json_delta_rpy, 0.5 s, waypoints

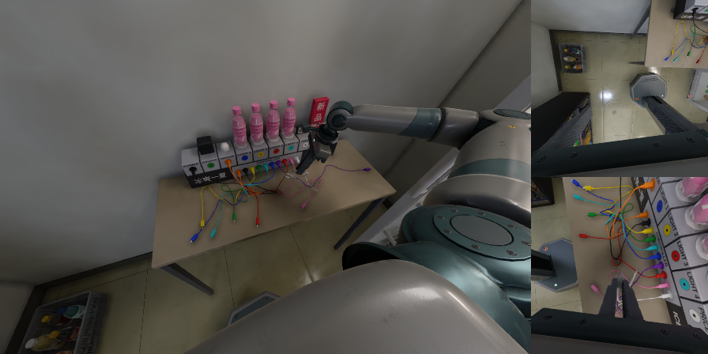R 496 -379 151, 16 29 -94, 87 -49 0, 12. L 405 476 505, -12 -4 -99, 3 -100 3, 128. Base. Head -27 50. Camera 123 -35 683, 58 -29 -76, -45 -89 0

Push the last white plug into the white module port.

{"right": {"position": {"x": 54.6, "y": -105.8, "z": 5.7}, "rotation": {"roll": 0.0, "pitch": 0.3, "yaw": -56.9}, "grip": 0.00}, "base": {"forward": -0.1, "left": 0.0, "turn_left": 0.0}}
